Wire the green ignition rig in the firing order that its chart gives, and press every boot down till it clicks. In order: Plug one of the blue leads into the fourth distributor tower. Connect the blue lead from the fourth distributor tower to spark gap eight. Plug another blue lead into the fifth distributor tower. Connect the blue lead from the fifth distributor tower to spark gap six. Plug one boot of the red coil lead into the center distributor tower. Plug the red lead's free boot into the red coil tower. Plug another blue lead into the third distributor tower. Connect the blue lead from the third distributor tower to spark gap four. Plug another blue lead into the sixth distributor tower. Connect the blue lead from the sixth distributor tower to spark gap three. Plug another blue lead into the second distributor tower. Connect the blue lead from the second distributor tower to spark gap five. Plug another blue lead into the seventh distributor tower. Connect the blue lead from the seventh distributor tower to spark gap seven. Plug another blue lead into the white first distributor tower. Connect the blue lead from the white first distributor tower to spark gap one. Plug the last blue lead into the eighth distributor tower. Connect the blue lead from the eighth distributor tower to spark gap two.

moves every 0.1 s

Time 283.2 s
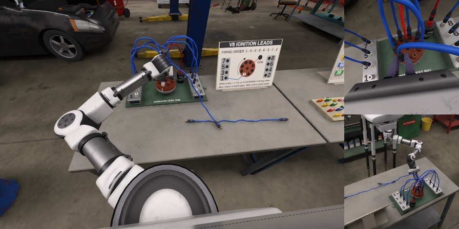C553 R487615407493570571600501509015e428589302 E494552

R500510511
hold
R500501501
R500500500
hold
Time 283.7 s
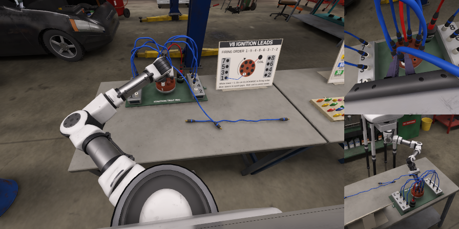C553 R487617410492569572599500511015e429590303 E494552

hold
R501505500501500500500
R501510499501500499500
R501511499
R500509500
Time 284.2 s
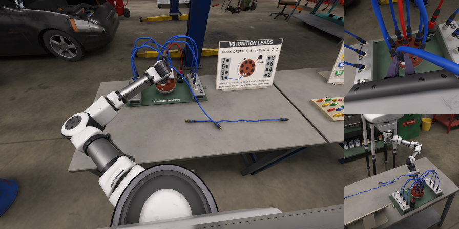C553 R487620410493568573599499511015e429593302 E494552

R500509500
R500510500
R500511500
R500513501
R500513501e499504498
